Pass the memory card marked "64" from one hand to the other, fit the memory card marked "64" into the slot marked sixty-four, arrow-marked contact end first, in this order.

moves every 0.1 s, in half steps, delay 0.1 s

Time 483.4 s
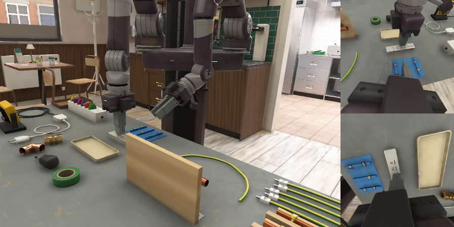C517 R463575437500600500430500429000e466452458 L489563448429558460457509590028e533460475

hold
R502500501
R502500501
R501500502
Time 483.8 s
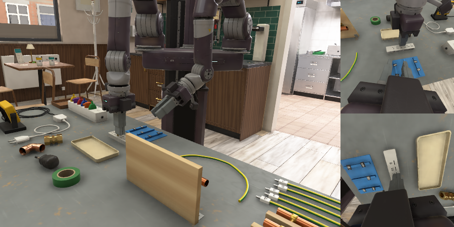C517 R463576437499600500430499429000e466452458 L489563448429558460457509590028e533460475

R501500502
R502502501
hold
hold
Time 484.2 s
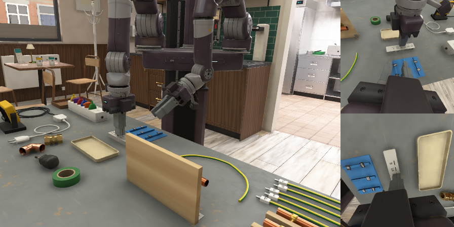C517 R463576437499600500430499429000e466453458 L489563448429558460457509590028e533460475

hold
hold
R502498499
R502500499
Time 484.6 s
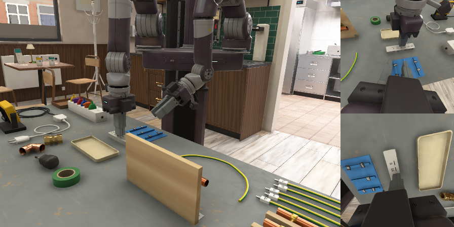C517 R463576437499600500430499429000e466453458 L489563448429558460457509590028e533460475

hold
R502500501
R502502501
R502502501
